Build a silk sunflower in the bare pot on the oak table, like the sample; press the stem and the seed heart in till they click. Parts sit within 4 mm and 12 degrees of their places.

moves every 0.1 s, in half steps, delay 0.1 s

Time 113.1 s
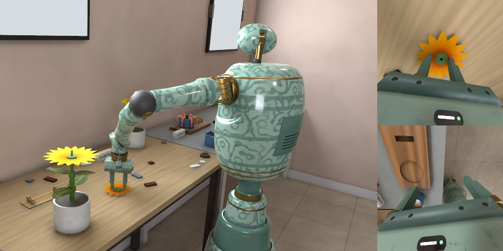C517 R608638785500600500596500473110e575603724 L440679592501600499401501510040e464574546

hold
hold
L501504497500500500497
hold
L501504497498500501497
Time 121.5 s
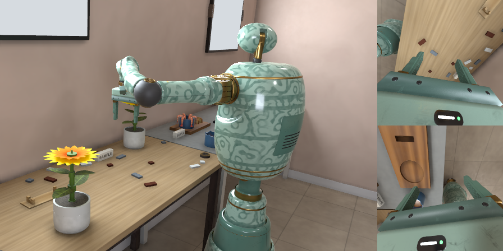C517 R608638785500600500596500473110e575603724 L444608608499600499405500532078e469563539

L566524610502536499500
L571526609502536499500e456508595
L572528608500536500500e460508602
L574530603500536500500
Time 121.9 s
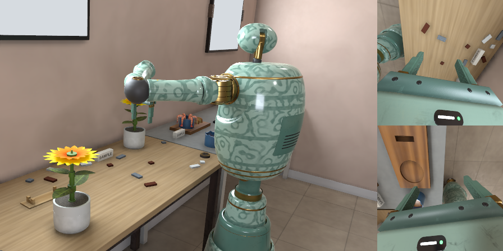C517 R608638785500600500596500473110e575603724 L459614632499600499418500557078e458565558

L577530601502536499500
L581532599502538499500
L581534596502536499500
L583538595502536499500
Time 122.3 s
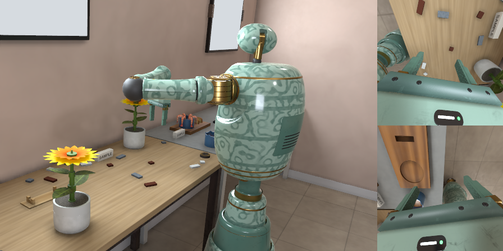C517 R608638785500600500596500473110e575603724 L475621653499600499437501577078e453569583

L586540591502536499500
L587540590502536499500
L588542588503536501500
L589546585503536501500
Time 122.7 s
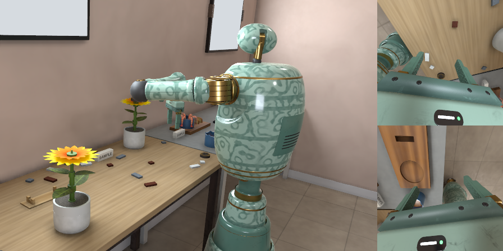C517 R608638785500600500596500473110e575603724 L494630673499600499459501591078e457576609

L589548582502536499500e561550597
L588550580502538499500e571554590
L587554579503536501500e580552581
L588560576503534501500
